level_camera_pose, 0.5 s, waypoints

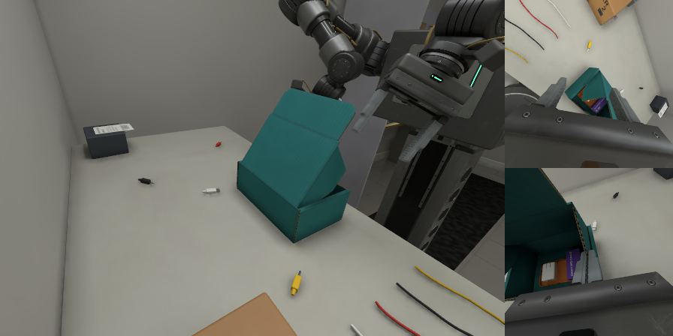R 87 227 600, -68 60 -43, -53 1 85, 2. L 228 124 360, -45 87 -17, -86 -38 33, 80. Base. Camera 1159, 3 47 88, 100 -6 0
R522557400432560457447501585002 L557531340455587483414462533080 B500500500

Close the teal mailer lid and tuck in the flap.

R522557400433560457447502585000 L533515352456589513412460475080
